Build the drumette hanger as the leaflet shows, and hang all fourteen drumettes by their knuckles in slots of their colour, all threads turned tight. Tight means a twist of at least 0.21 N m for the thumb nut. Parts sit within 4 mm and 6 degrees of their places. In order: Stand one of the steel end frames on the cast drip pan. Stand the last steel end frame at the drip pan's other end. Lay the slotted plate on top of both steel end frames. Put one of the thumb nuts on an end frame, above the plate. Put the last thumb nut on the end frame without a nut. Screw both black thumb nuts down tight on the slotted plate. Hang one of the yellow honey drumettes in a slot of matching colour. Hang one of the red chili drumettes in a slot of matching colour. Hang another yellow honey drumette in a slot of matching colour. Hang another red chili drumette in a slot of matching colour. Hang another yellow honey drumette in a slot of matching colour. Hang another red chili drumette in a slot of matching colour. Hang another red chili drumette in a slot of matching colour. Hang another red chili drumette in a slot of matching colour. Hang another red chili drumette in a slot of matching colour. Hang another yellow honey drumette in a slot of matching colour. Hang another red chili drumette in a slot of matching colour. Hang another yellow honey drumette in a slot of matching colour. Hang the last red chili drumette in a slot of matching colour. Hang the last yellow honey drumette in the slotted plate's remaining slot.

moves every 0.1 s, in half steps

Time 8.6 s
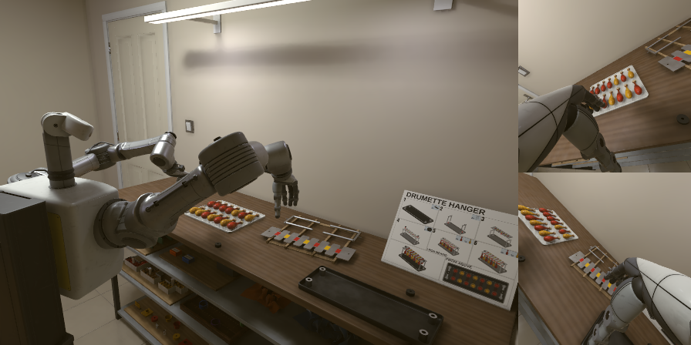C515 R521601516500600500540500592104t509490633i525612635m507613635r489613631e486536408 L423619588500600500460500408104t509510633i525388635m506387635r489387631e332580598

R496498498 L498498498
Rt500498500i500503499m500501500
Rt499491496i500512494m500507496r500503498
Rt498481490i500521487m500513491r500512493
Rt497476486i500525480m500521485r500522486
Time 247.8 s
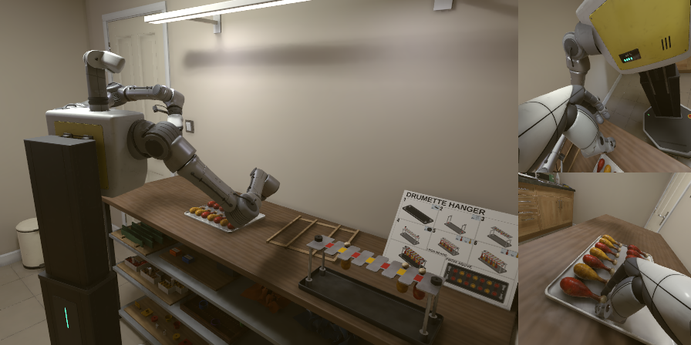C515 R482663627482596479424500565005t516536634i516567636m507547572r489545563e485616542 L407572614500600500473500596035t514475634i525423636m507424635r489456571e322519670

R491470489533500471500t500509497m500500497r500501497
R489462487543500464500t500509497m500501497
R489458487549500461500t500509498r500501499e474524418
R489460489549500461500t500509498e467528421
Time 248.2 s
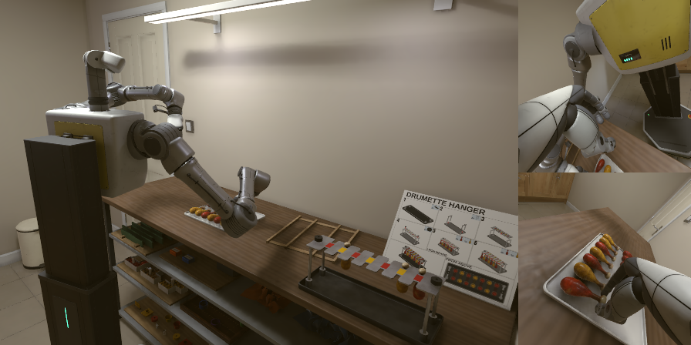C515 R481657626502600502424501565005t516536634i516567636m507548569r489546561e482619525 L407571614500600500473500596035t514475634i525423636m507424635r489456571e322519670

R489462491545500462500t500509498m500501499e463526429
R489460491541500466500t500509497e462522437
R489452491539498468500t500509497
R491448489535500471500t500509497
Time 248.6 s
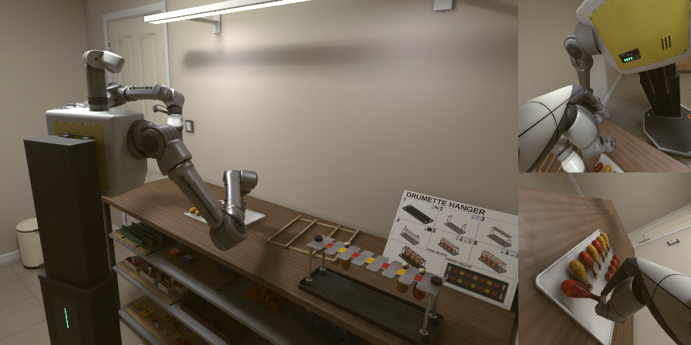C515 R480649626527591532424500565006t516536634i516568636m507549567r489546561e474624511 L407571614500600500473500596035t514475634i525423636m507424635r489456571e322519670

R503448486524502480500t500509498
R520454482515506491500t500509498i502491497
R554462473512512497500t500509498e501492470
R581470460512520499500t500509497
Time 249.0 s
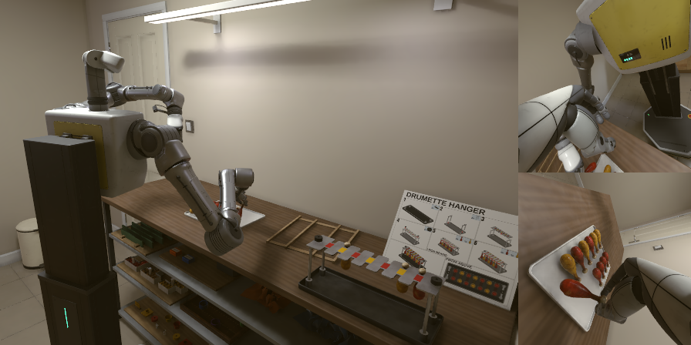C515 R486637622540580545427498568006t516536635i517567635m507549567r489546561e472623504 L407572614500600500473500596035t514475634i525423636m507424635r489456571e322519670

R598474449512524497500t500509497
R605478442512526497500t500509497e491486451
R607482440514528497500t500509498
R607486440514530495500t500510498
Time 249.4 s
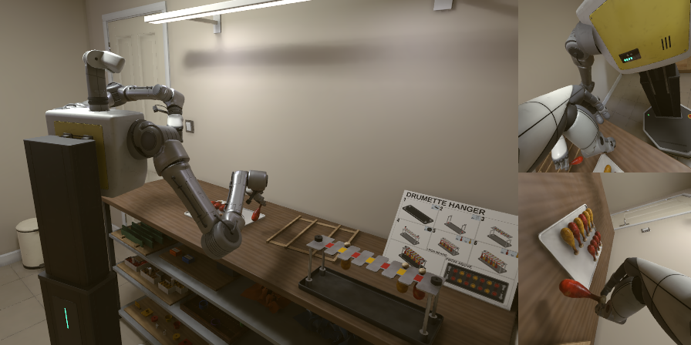C515 R508633611549575544440492579006t516536634i517567635m507549567r489546561e471620493 L407571613500600500473500596035t514475634i525423636m507424635r489456571e322519670

R607488438513532493500t500510498e479502470
R607490436511532493500t500510497e476508478
R604492434511534493500t500510497
R602490432511536491500t500510497
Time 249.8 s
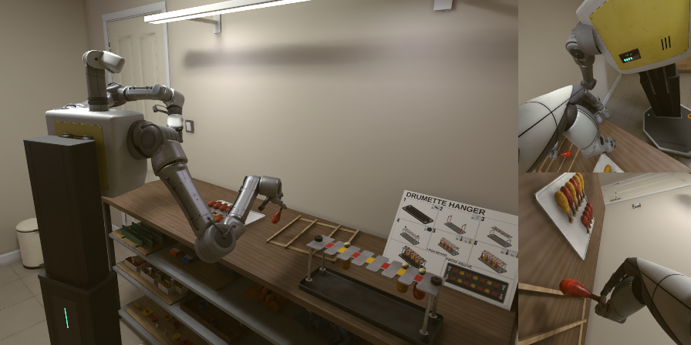C515 R531631598561569538458487590006t516536635i517567635m507549567r489546561e466620487 L407571614500600500473500596035t514475634i525423636m507424635r489456571e322519670

R600492429511538489500t500509497
R596492427509538489500t500509497e469526513
R591492423507542487500t500510497
R589494420505544488500
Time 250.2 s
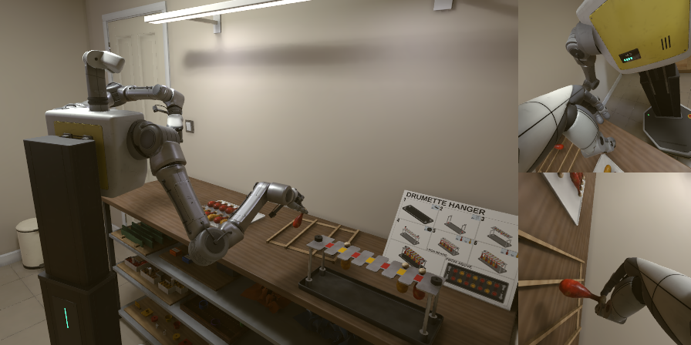C515 R552629582574563525483482597006t516536634i517567635m507549567r489546561e461624487 L407571614500600500473500596035t514475634i525423636m507424635r489456571e322519670

R585494416505548488500
R580494410503552488500e468544565
R574494407501554488500e469546583
R572494405497556490500
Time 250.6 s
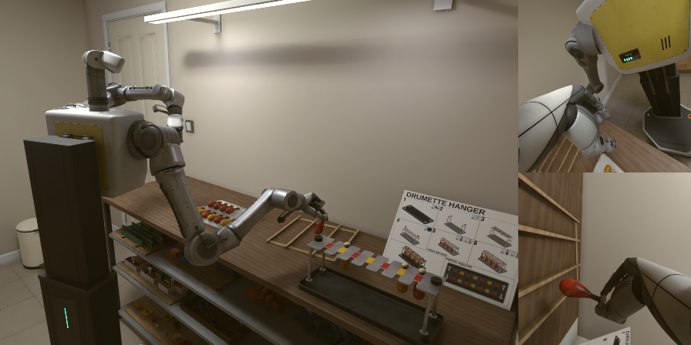C515 R570628562583556499515480597006t516536634i517567635m507549567r489546561e455631497 L407571614500600500473500596035t514475634i525423636m507424635r489456571e322519670

R567494403495560492500
R563492402493562495500
R561492400494564497500
R563490398492564499500e535496621
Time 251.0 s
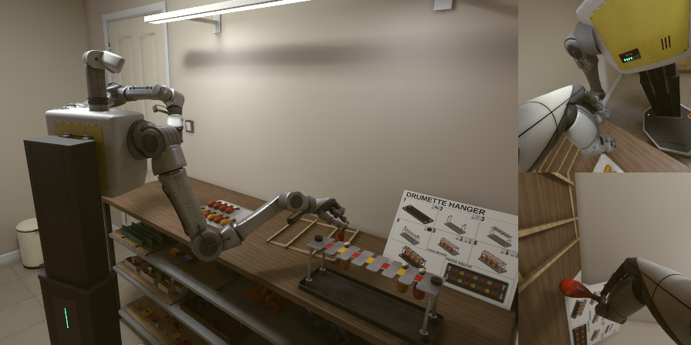C515 R582627542579553468548481586006t516536634i517567635m507549567r489546561e456635516 L407572614500600500473500596035t514475634i525423636m507424635r489456571e322519670

R563492398492564505500
R565490400495566509500
R569488399497566512500
R569486399497564514500
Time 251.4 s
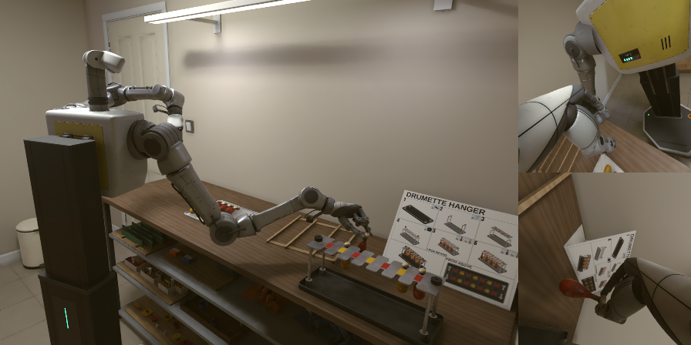C515 R597626516549555433584488552006t516536634i517567635m507549567r489546561e471628535 L407572614500600500473500596035t514475634i525423636m507424635r489456571e322519670

R563484402499558514500
R554486407503552514500
R538488414505544512500
R521488426505534510500
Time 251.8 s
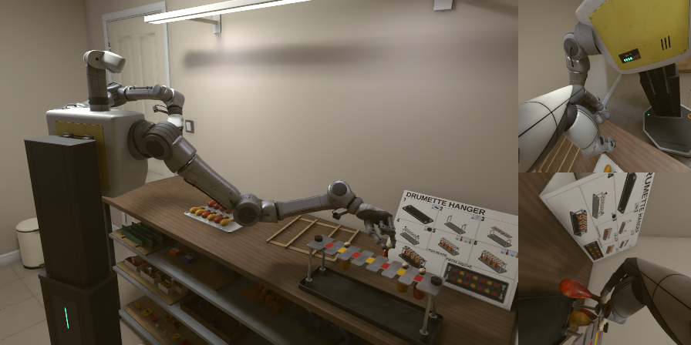C515 R607624495516560421598497517006t516536634i517567635m507549567r489546561e491610537 L407572614500600500473500596035t514475634i525423636m507424635r489456571e322519670

R503492444503522506500
R492494461502512504500
R490498479t501509498i500494499
Rt501506498i500496499m500499502r500500501
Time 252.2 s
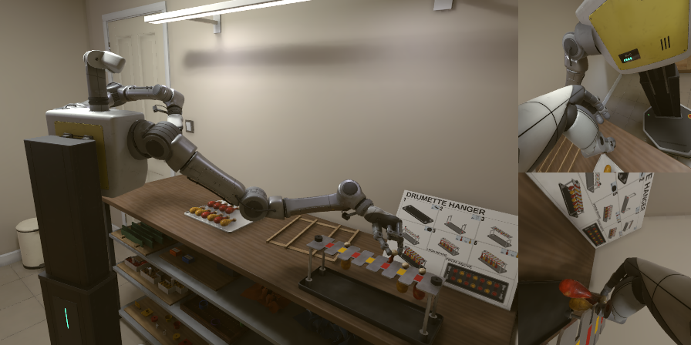C515 R607624487505562421600500507006t516536634i517567635m507549567r489546561e496604533 L407571614500600500473500596035t514475634i525423636m507424635r489456571e322519670

Rt501505499i500496499m500499504r500499502
Rr500499503
Rm499500503r500499503
hold
